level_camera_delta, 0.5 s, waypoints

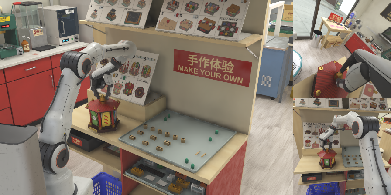R -240 650 1540, -1 100 -1, -99 0 17, 12, tips 21 41 177, 22 87 178, 9 62 97, -14 57 86, -30 57 77. Base. Camera 831, 0 39 92, 100 0 0

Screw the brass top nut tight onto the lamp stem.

R500500500500521500488t501513497i501490497m500501493r499502495l500502496 B499500500
